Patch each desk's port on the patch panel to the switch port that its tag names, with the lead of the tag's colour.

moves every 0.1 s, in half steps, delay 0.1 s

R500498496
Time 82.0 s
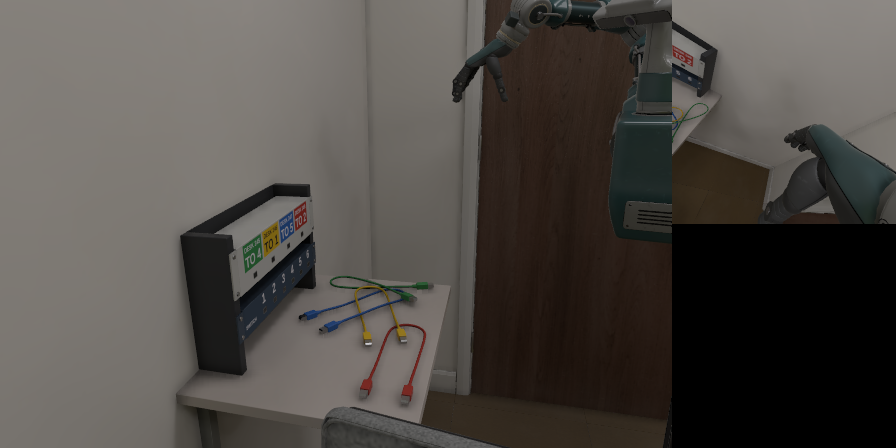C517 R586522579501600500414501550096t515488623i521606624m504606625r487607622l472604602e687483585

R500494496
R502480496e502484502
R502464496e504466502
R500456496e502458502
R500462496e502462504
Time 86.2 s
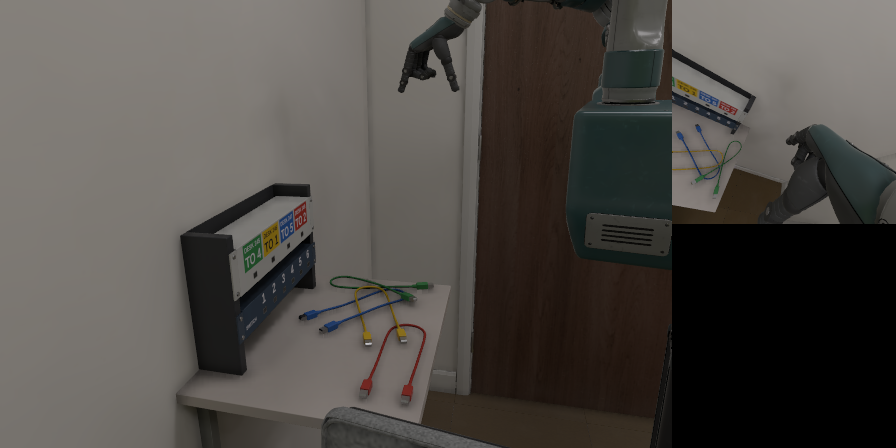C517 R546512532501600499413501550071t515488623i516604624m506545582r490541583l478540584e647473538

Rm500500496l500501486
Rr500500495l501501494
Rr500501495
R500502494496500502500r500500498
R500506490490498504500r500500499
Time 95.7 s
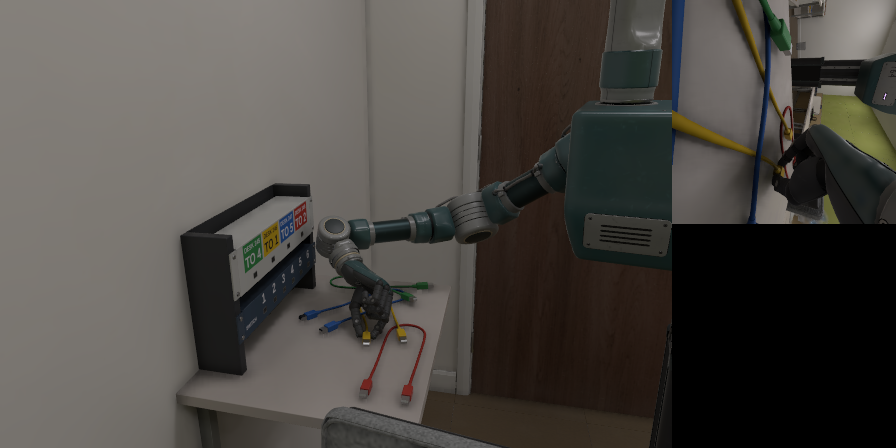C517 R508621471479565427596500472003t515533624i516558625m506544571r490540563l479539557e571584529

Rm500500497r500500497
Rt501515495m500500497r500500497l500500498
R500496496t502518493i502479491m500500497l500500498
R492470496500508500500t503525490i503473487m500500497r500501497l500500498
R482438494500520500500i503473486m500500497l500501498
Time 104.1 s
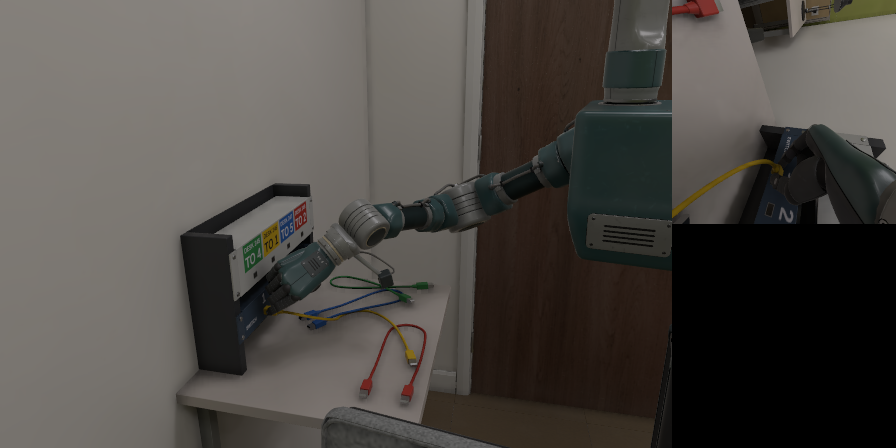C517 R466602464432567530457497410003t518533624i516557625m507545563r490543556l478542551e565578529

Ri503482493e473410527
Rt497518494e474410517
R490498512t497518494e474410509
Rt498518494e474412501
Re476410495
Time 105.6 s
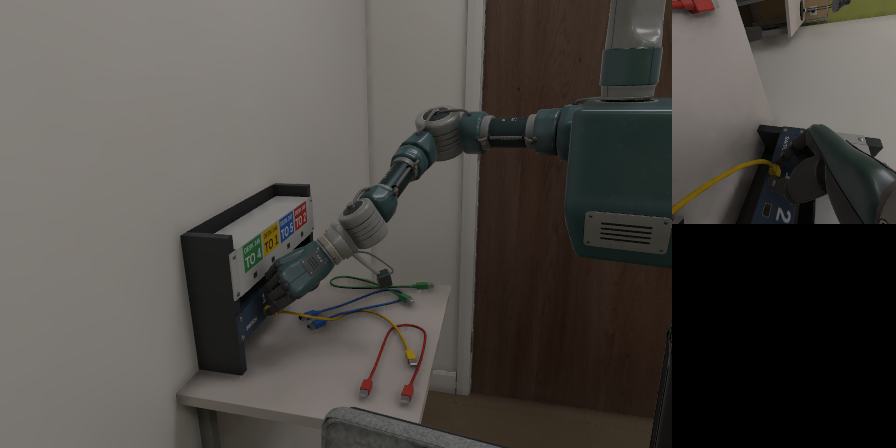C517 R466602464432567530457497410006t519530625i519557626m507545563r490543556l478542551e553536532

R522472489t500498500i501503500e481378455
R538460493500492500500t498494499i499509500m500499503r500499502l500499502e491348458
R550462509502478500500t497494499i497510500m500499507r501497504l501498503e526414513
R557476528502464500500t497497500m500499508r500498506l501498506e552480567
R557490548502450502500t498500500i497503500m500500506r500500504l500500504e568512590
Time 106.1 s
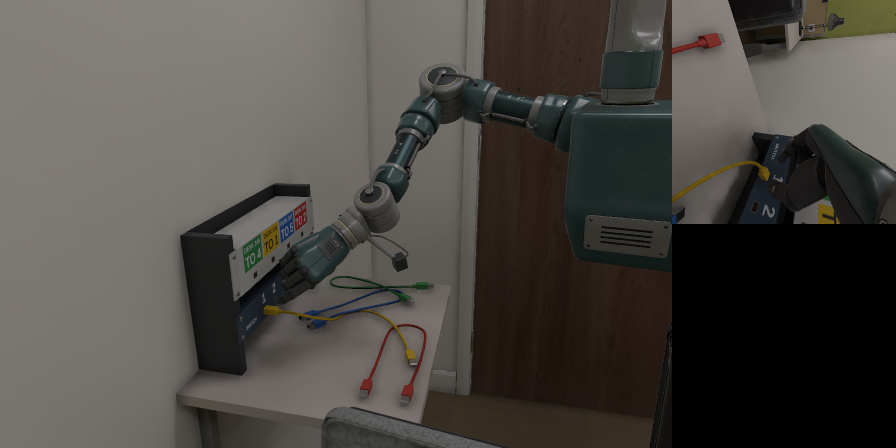C517 R475595464429567523467498406017t517524624i518567625m507543568r490541559l478540553e554515529

R557500556500442502500i498501500m500500505r500500503l500500503e576530592
R559504556502438502500t499501500r500500502l500500502
R557504554502438502500r500500502
R555504553502438502500r500500502
R555504555500436502500r500500502l501500501
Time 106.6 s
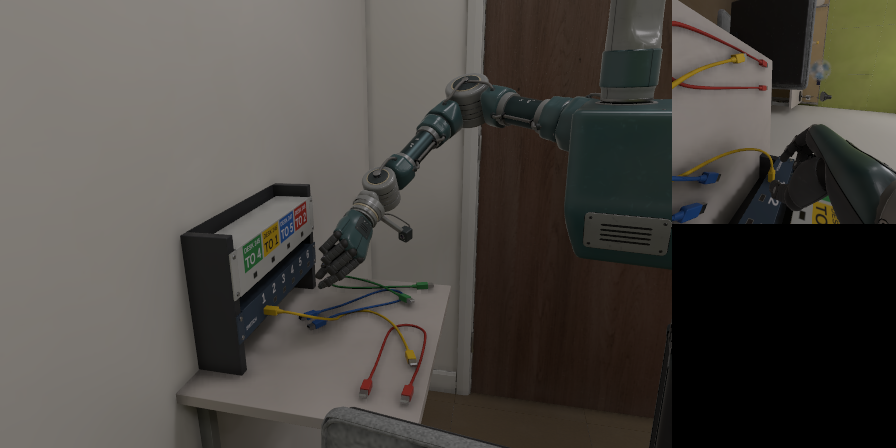C517 R490595477426565483521498402017t515524624i516569625m507543574r490541564l478540558e573521551

R553504555500436502500
R551504553500438502500
R551504551500438502500l500499501
R551504551500438502500
R551504549500438502500
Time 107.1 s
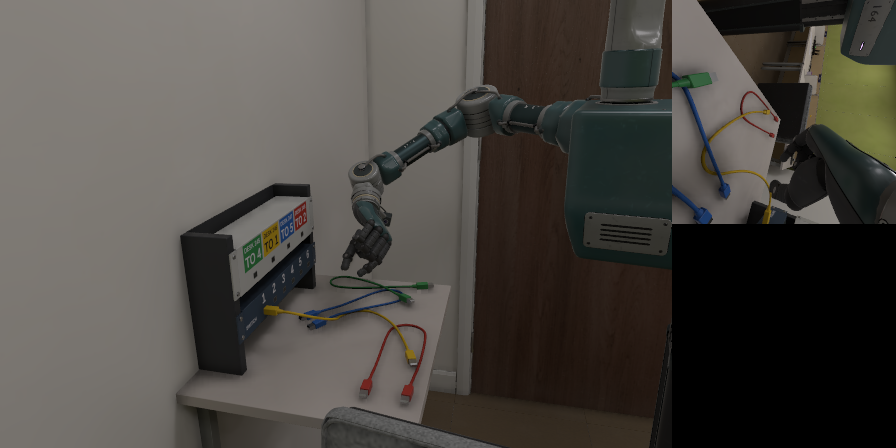C517 R505595491446563444571499430017t515524624i516569625m507543574r490541566l479539559e581528557

R549502547498436502500
R549502547498436502500
R549504545498438502500
R549504545498438500500
R545516541498440500500e467508475
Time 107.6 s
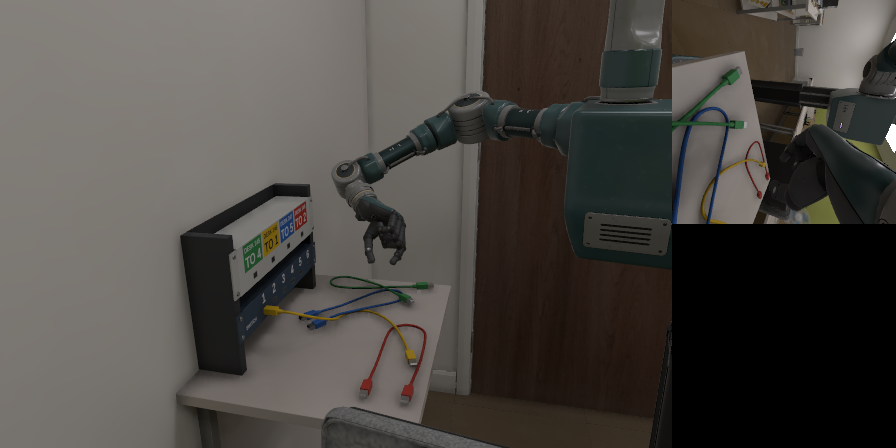C517 R519596502480562424597500475017t515524624i516569625m507543574r490541566l478539560e576531554

R537546533498450500500
R527568523500464500500
R516574510500480500500
R506560500
R502532496
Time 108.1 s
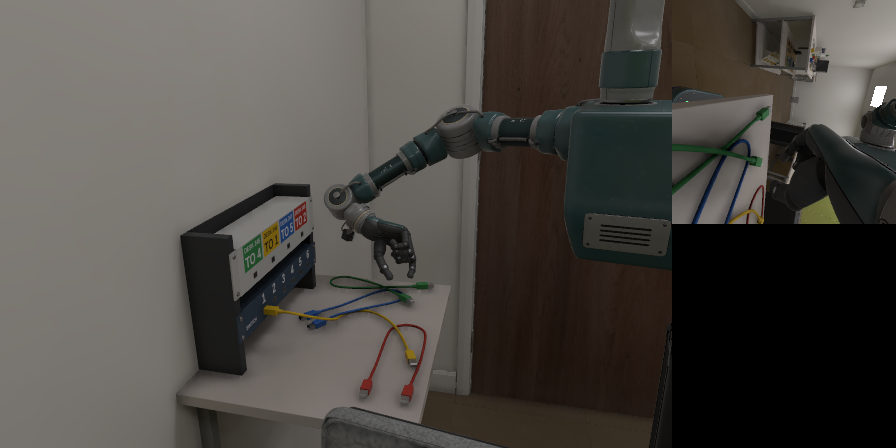C517 R528610511511560421599499514017t515524624i516569625m507543574r490541566l478539560e569538549

hold
hold
hold
hold
R504516494502492500500
R510532490502484502500
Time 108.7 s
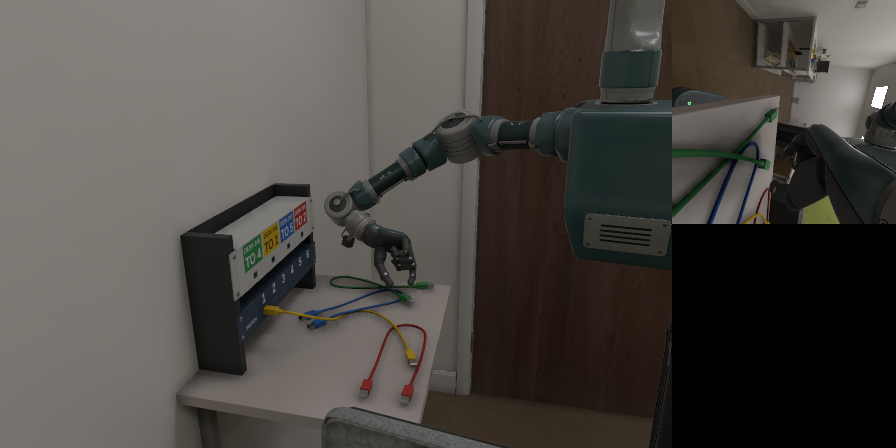C517 R528612511511561421599500514017t515524624i516569625m507543574r490541566l478539560e568541548

R508536488502488502500
R504530492502494500500
R502516496
hold
R502500496
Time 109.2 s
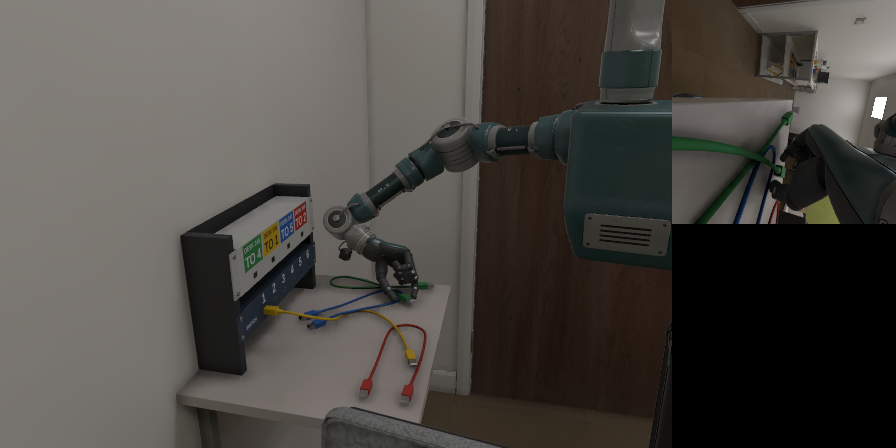C517 R530620510518562423597500522017t515524624i516569625m507543574r490541566l478539560e565545545

hold
Rt500502500i500498500
Rt500505500i500496500
hold
Rt500504500i500495500
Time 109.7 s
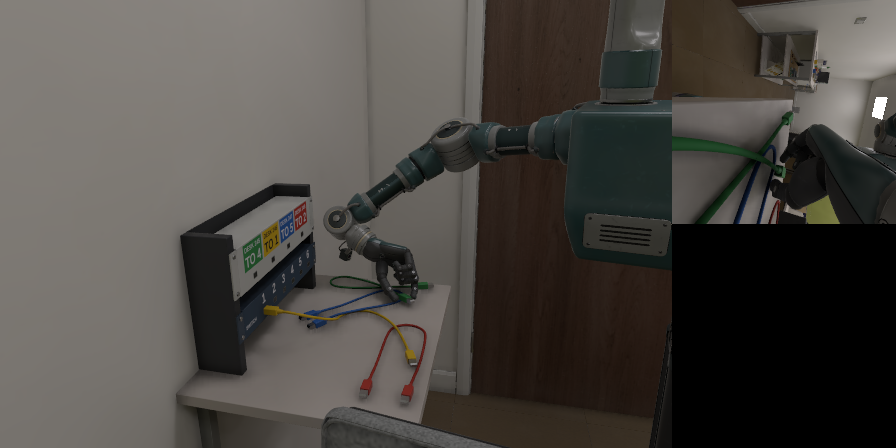C517 R530620509518562423597500522013t515527624i516567625m507543574r490541566l478539560e565545545

Rt500504500i500495500
Rt500504500i500495500
Rt500504500i500495500
Rt500505500i500495500
Rt500503499i500497499
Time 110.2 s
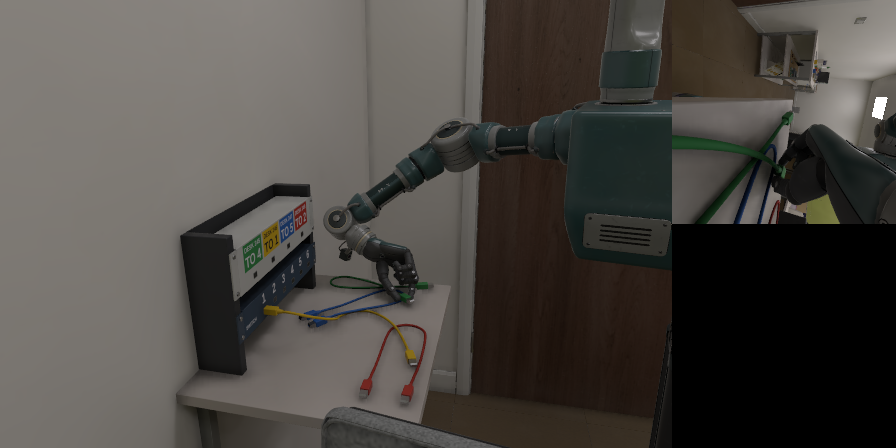C517 R530620509518562423597500522005t515531625i516561626m507543574r490541566l478539560e565545545

Rt501511497i502489497m500500499r500500499l500501498
Rt502517495i503483494m500500497r500500497l501500497
Rt502519494i503481493l501501497
Rm500500497r500500497l501501497
Rm500500497r500500497
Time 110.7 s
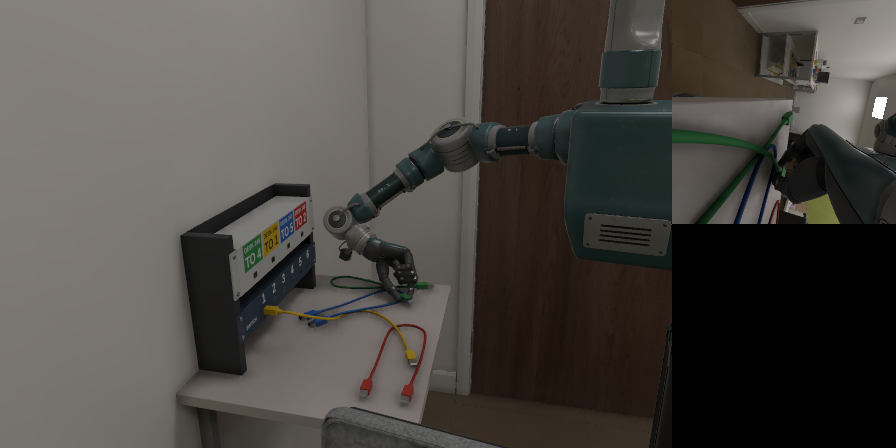C517 R530620509518562423597500522002t515534624i516559626m507544571r490541563l479540557e565545545

Rm500500497l500500498
Rm500500497r500500497l500500498
hold
R500494498500502500500t503521492i504479491m500500497r500501497l500501498
R492468494500510500500t503527489i505473488m500500497l500501498
R482440488502520500500t503528488i505472487m500500497r500501498e514460514
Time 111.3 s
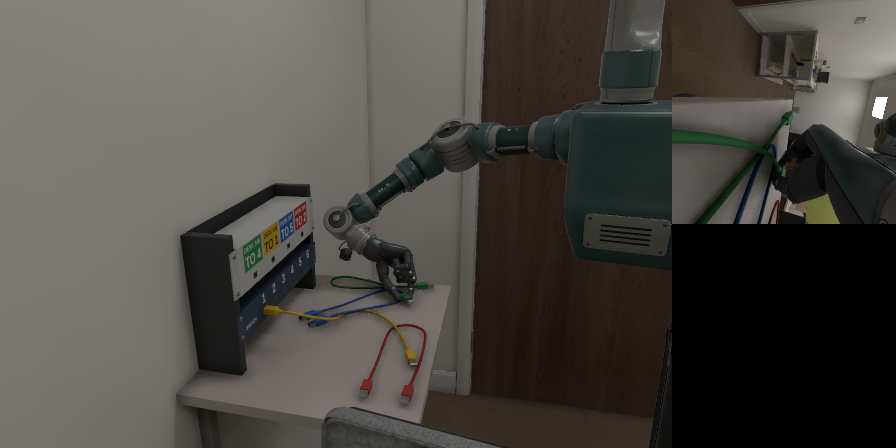C517 R530620509517562423598500522002t515534624i516559626m507544567r490541559l479540553e565545545

R471426479502534500500m500501498r500501498l500501499
R459426471502546500500m500501498l500501499
R453428469502554500500r499501499
R453430467500554500500
R455438463500554500500
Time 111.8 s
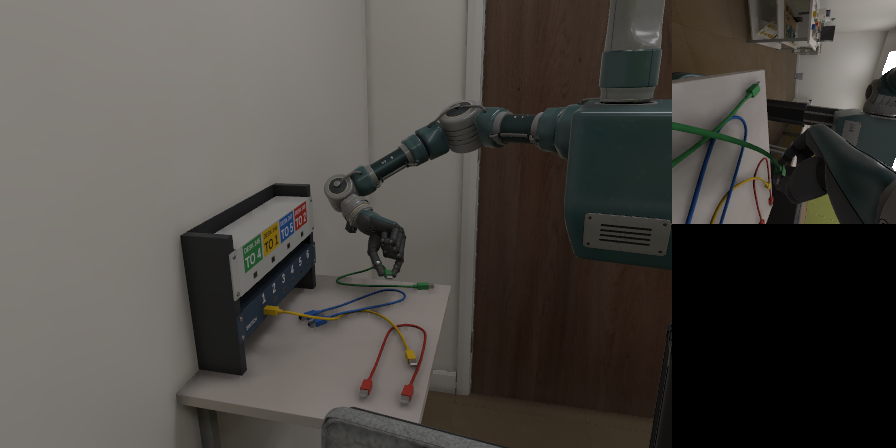C517 R520602504490564423599500487002t514535624i517558626m507545563r490542556l478542551e571534551

R455446459502554500500e528466517
R457454457502554500500e526468515
R457462453500554500500e524476513
R459474447500554500500e518480508
R462484443500554500500e512480504
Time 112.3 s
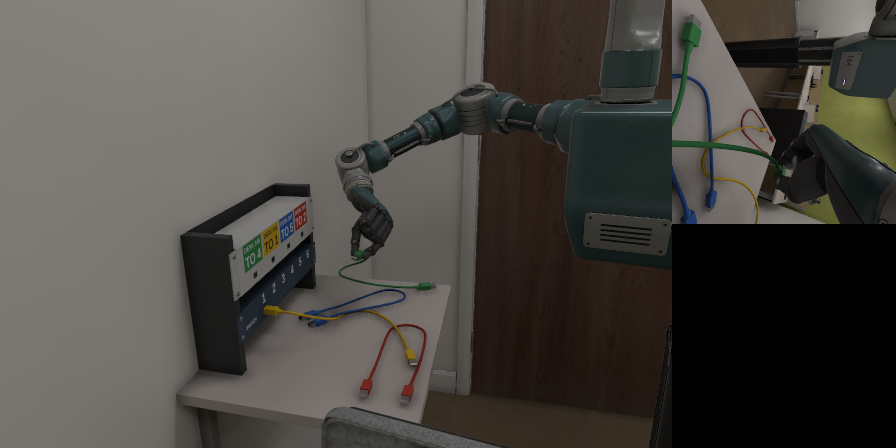C517 R506588494455565439581500441002t514535624i517558626m507545563r490542556l478542551e579525556

R462488441500554500500
R462490439500554500500
R462492437500554500500
R462492437500554500500
R460492437502554500500
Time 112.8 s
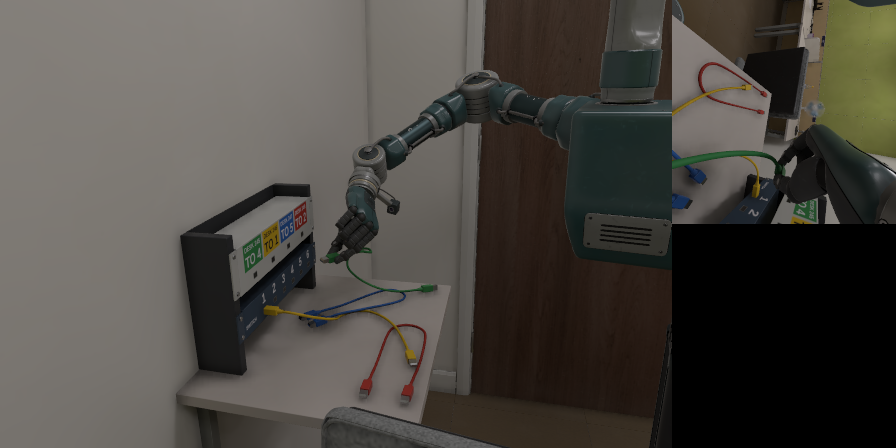C517 R494585479432566468542499409002t514535624i517558626m507545563r490542556l478542551e578518554

R460490437502552500500
R458490435500552500500
R456492437500554500500
R452496441500552500500
R445498447502548502500e439464388
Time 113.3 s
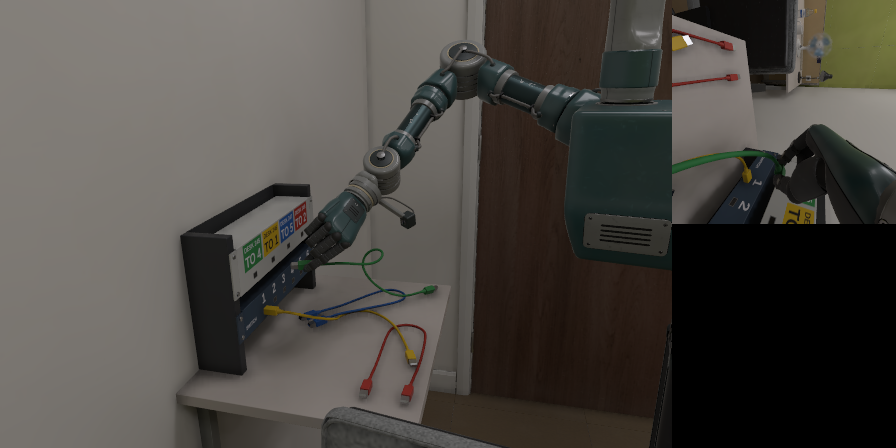C517 R482583465426567505492499400001t513535624i517558626m507545563r490542556l478542551e564502536

R447500457502542502500e451484405
R457500467500534500500e462498427
R474500481500518500500e479502459
Re492502486
hold
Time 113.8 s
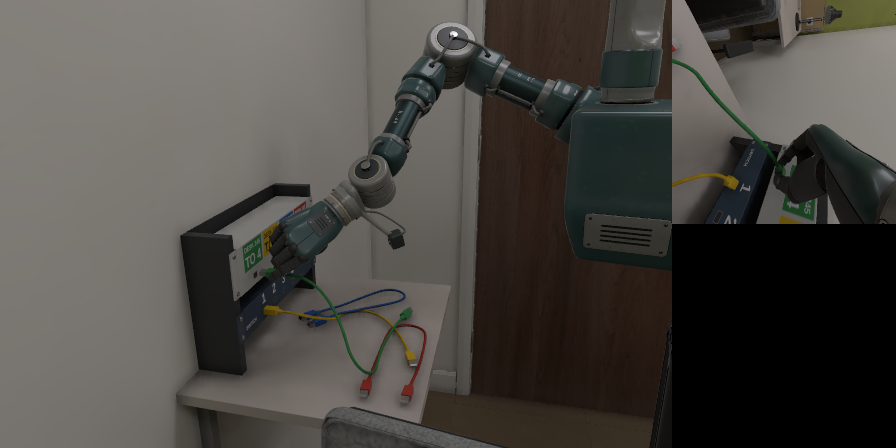C517 R470583456432567530460500409001t513535624i517558626m507545563r490542556l478542551e553497514

hold
hold
hold
R498508506492502504500e499546544
R496514514484502508500e502584580
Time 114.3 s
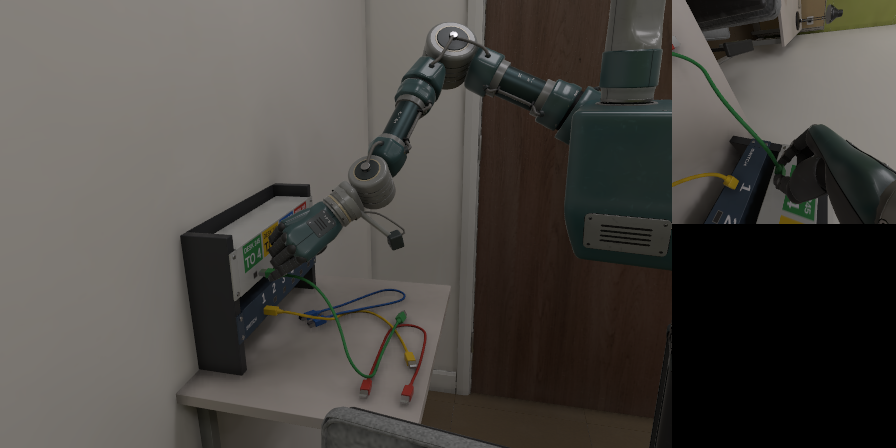C517 R470583456432567530460500409001t513535624i517558626m507545563r490542556l478542551e553497514

R496512518486502506500e503564556
Re501524520
hold
hold
hold
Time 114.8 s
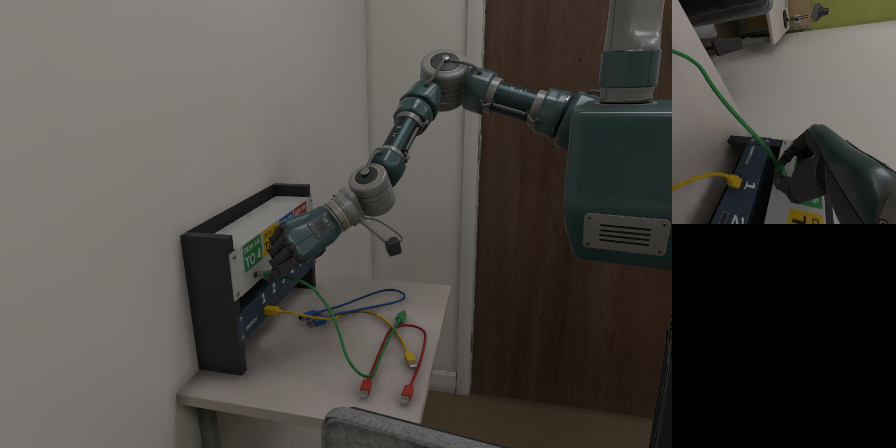C517 R469585458430567525459490409001t513535624i517558626m507545563r490542556l478542551e553508525

hold
R502500500
hold
hold
hold
R498500498
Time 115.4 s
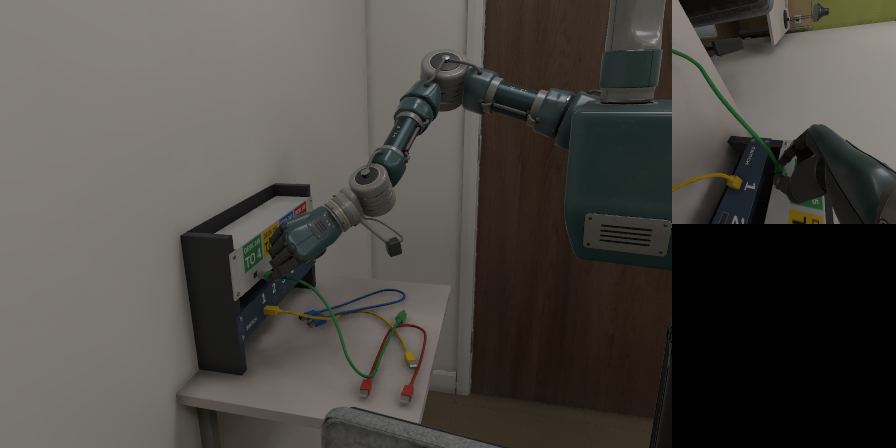C517 R469585458430567525459491409001t513535624i517558626m507545563r490542556l478542551e553508525

R494500498e498514504
R492502500e498518506
R494502502e498516506
R496500500
R496500500
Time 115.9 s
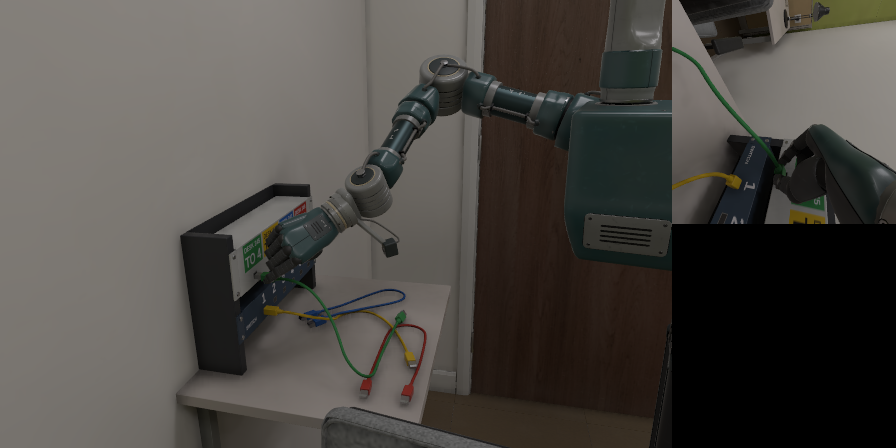C517 R468585458430567525459491409001t513535624i517558626m507545563r490542556l478542551e553511526

R494498502
R492496504
R492496506
hold
hold
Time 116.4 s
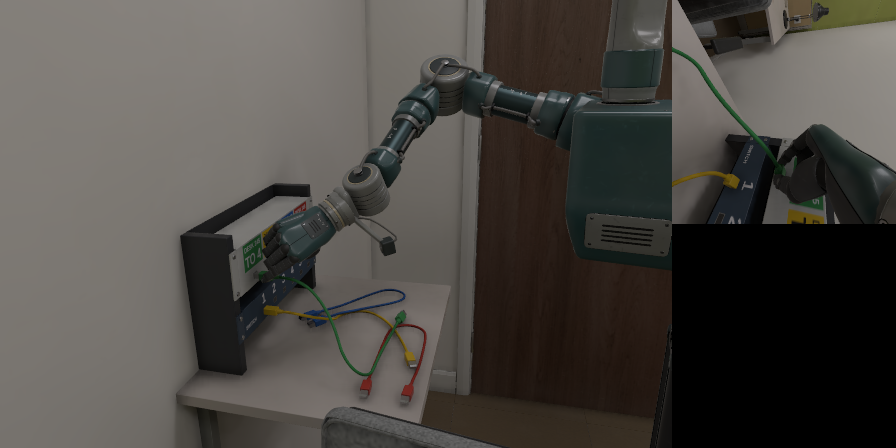C517 R467585459430567524459490409001t514535624i517558626m507545563r490542556l478542551e553511526

hold
R490498506t506535483i506465480r500501500
R486498508t507536482i507464479
R486498510t507536481i507463478
R484498512t506537481
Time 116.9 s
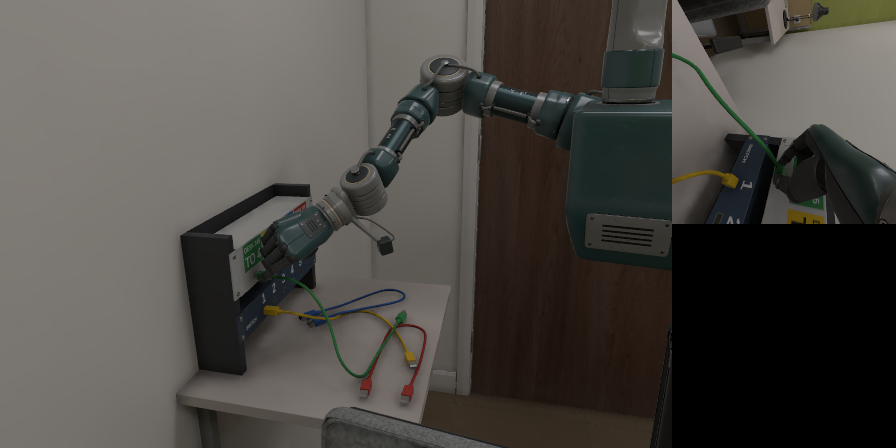C517 R466585459430567524459490409001t514535624i517558626m507545563r490543556l478542551e553511525

R482498516
R482498516
R484498514
hold
hold
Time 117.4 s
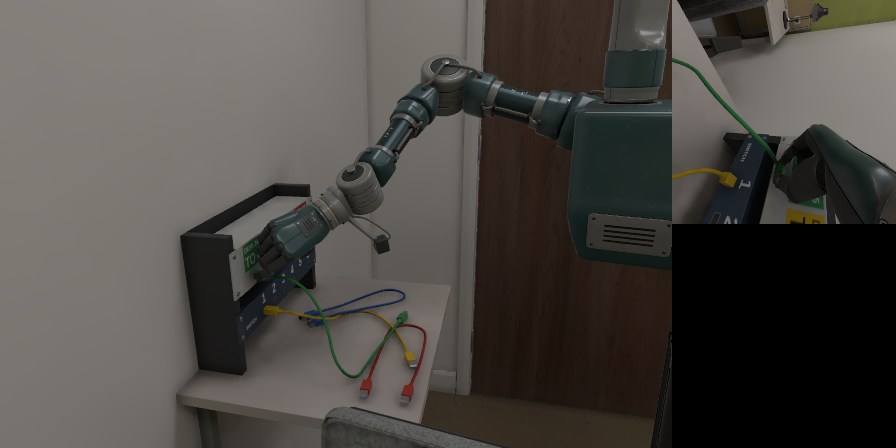C517 R464584459430568523460490409001t515535624i516558626m507545563r490543556l478542551e552511525

R494500506502502502500t502519493i503480492
R500500500500500500500t500499500i500499500
R500500500i500501500
R502498500t500499500i500501500
R516482496t500498500i500501500
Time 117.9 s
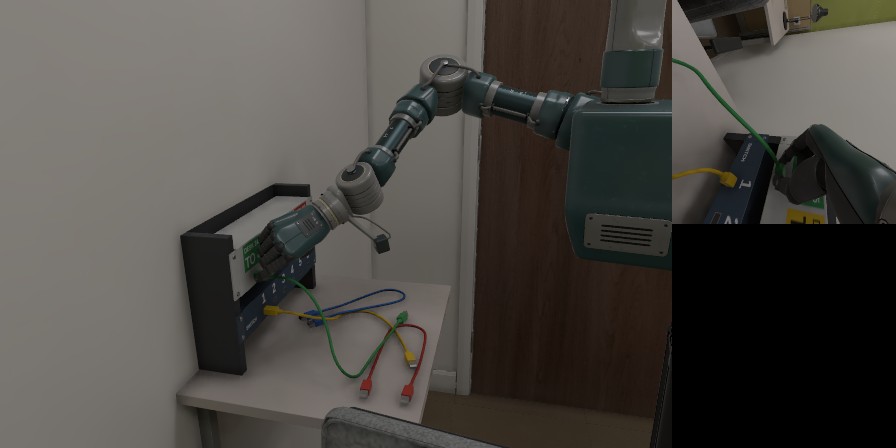C517 R464584459430568523460490409004t514534624i516561626m507545563r490543556l478542551e553511525

R532464495502498500500t500497500i500501499
R544460509502490500500t500492500i499506499m500499504r500498503l501498502
R547470533502478500500t501492500i499508499r500497504l500499503
R546484563504462500500i499506500m500499508r500498507l501498505
R544494585506452500500m499499507l500499504
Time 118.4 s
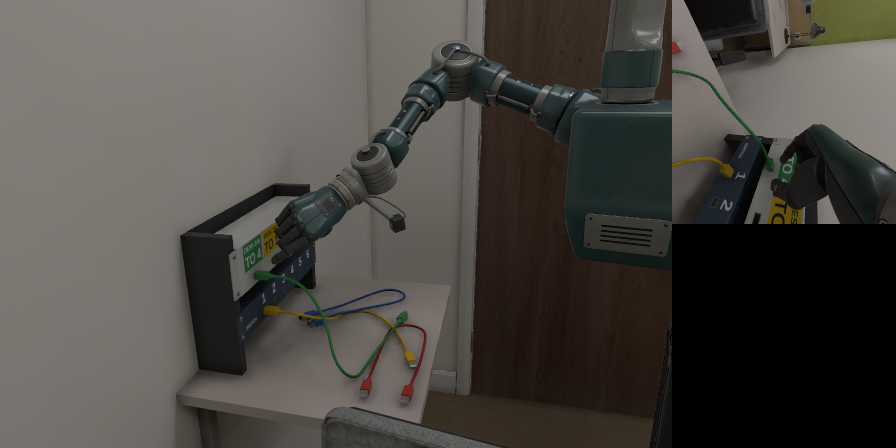C517 R474577464428567516471492405015t515526624i515568625m507544566r490541559l478541553e559504532

R545500595508448500500m499500506r500500504
R545502595508446500500m500500502l500500502
R545502595508444500500m500501502r500500502
R542508593508446500500r500500502l501500502
R530534577506456500500
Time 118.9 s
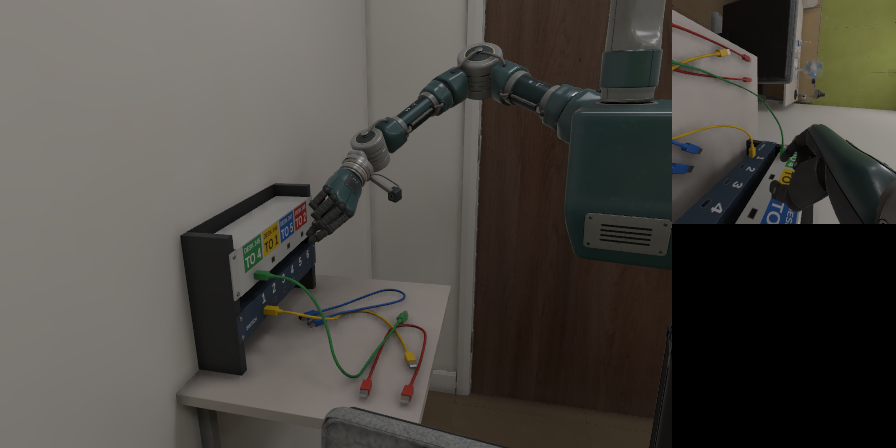C517 R486576488427566483520498402017t515524624i515570625m506543573r490540565l478540558e578505550

R517564554504466500500
R499584524504480498500l500499501
R486594500
R482594486
R484590486
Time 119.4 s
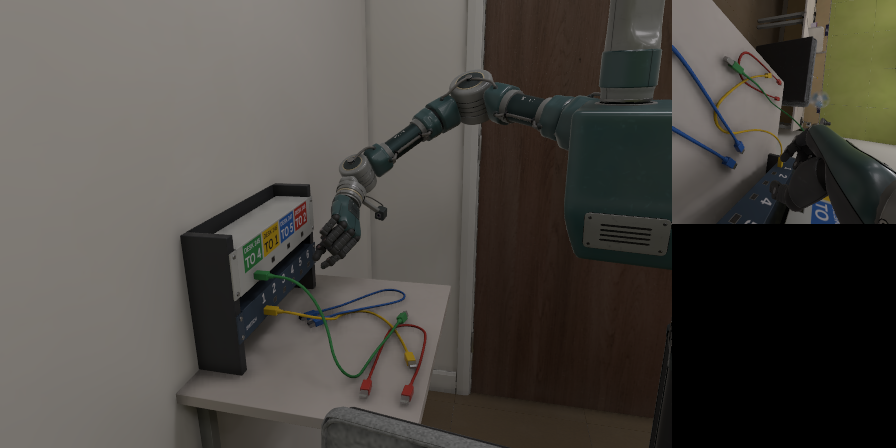C517 R487596497432567470541500409017t515524624i515570625m506544574r490540566l478539560e576519553

R488578490
R492562492
R496534494
hold
R500498498
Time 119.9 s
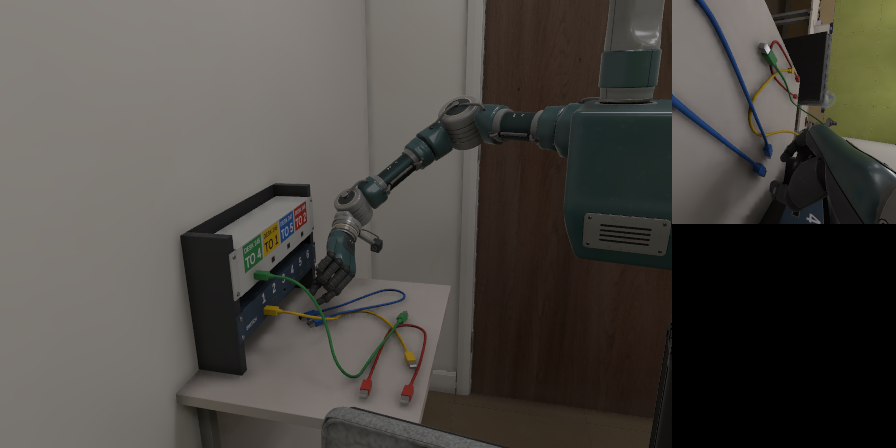C517 R484612495432567470540500409017t515524624i515570625m506544574r490540566l478539560e570533550

hold
R502498496
R514500484500508500500
R527500473500516500500
R535500467500520500500
R533500471500518500500
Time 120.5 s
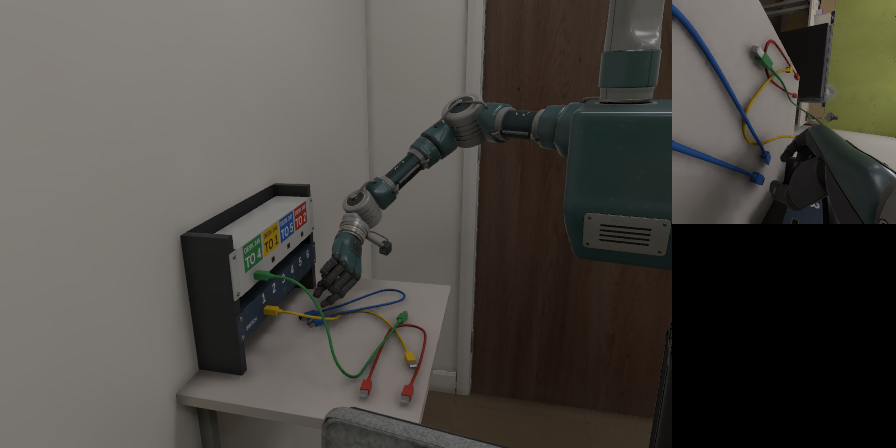C517 R488612492430567476533500406017t515524624i515570625m506544574r490540566l478539560e573532552

R520500483500510500500
R506500492
hold
R500500496500500500500
hold
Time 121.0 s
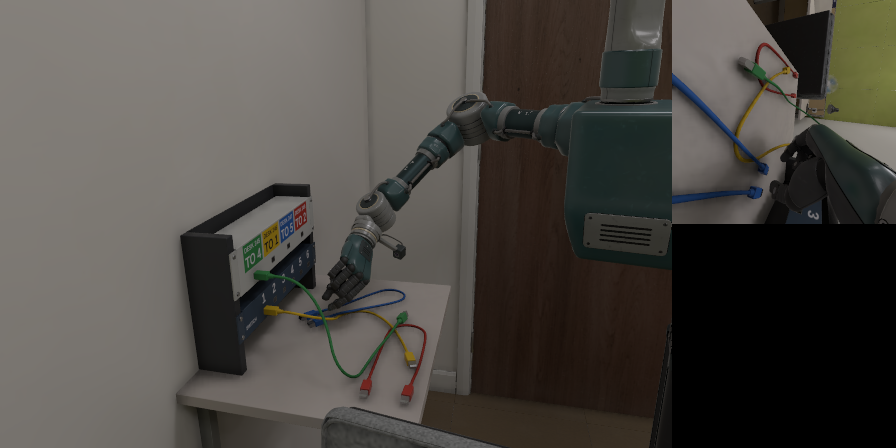C517 R491612489428567480527500404017t515524624i515570625m506544574r490540566l478539560e576532554

hold
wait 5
R488502512500490500500
R475504527500482500500
R469506533500478500500
R473504529500480500500
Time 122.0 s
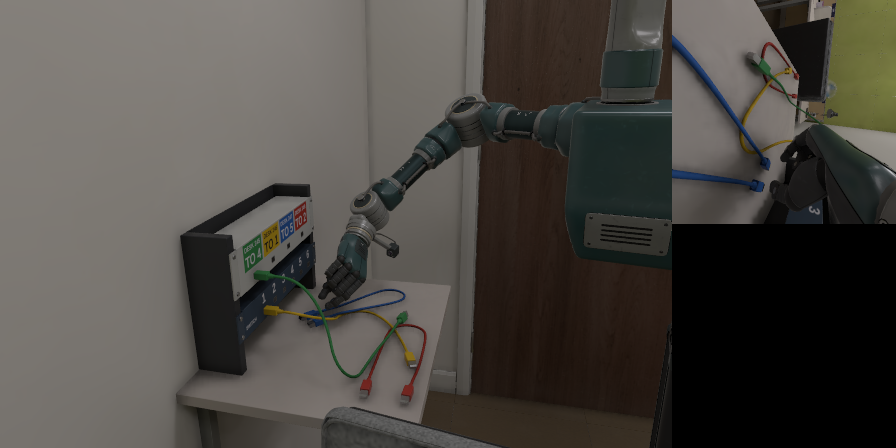C517 R489613492430567475533500406017t515524624i515570625m506544574r490540566l478539560e574533553

R486500518500488500500
hold
hold
hold
R496518496500500504500
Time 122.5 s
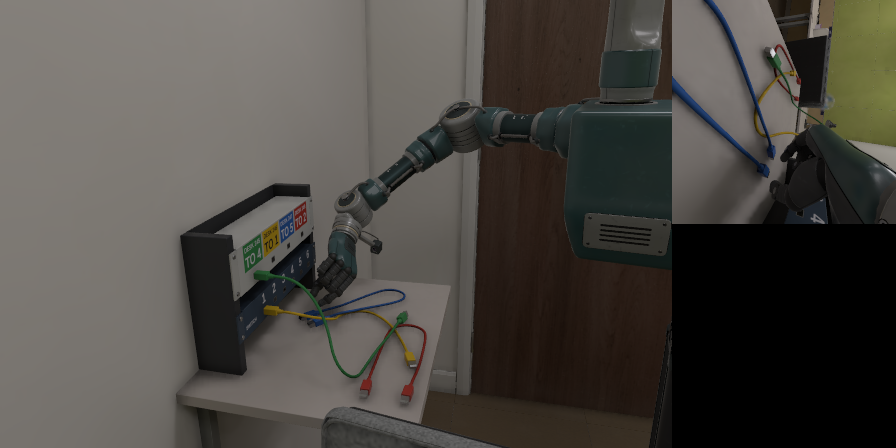C517 R485613496433567468542499409017t515524624i515570625m506544574r490540566l478539560e571535551

R494534494500500506500
R494536494500502504500
R494526494
R498514494500500502500
hold
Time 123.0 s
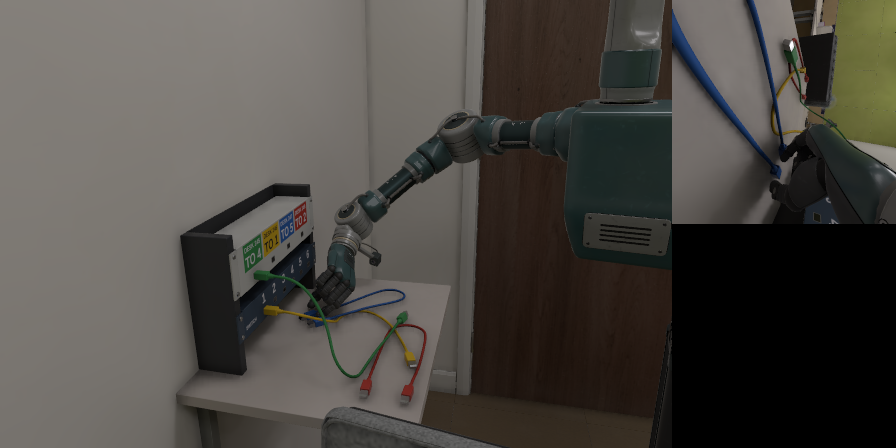C517 R483620496430565469541500409017t515524624i515569625m506544574r490540566l478539560e570541550

hold
hold
R500500498
Rt500502500i500497500
Rt500504500i500495500
Ri500495500
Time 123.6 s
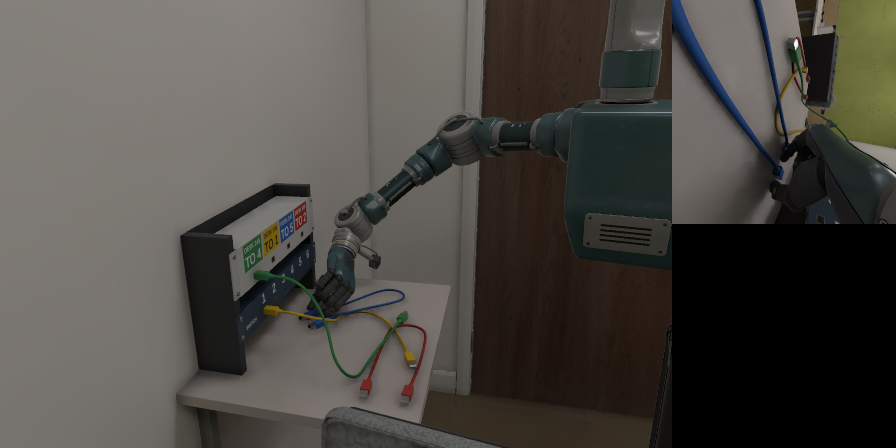C517 R483621495430564468542500409017t515524624i515569626m506544574r490540566l478539560e570542549

Rt500503500i500495500
Rt500503500i500495500
Rt500503500i501494500
Rt500503500i501494500
Rt500503500i501494500
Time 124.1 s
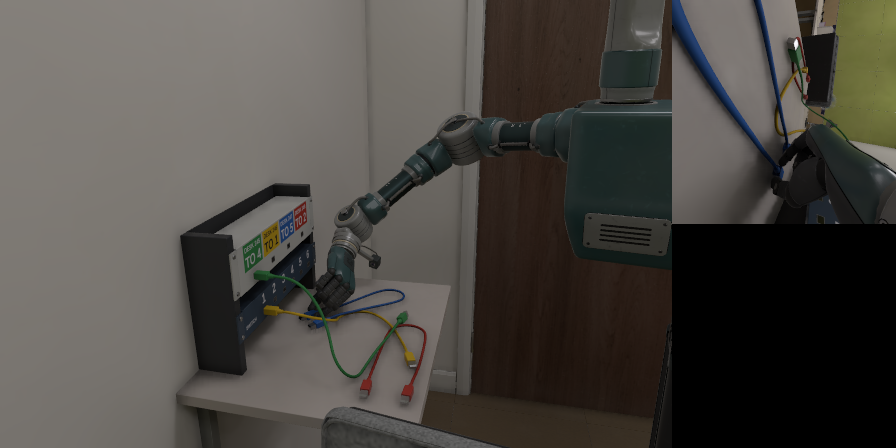C517 R483621495430564468542500409007t515530624i516561626m506544574r490540566l478539560e570542549

Rt500499500i500498499
Rt500506498i501493497m500500499r500500499l501500499
Rt501513496i502487495m500500497r500500497l501500497
Rt501518495i502484494
Rm500500497r500500497l501500497
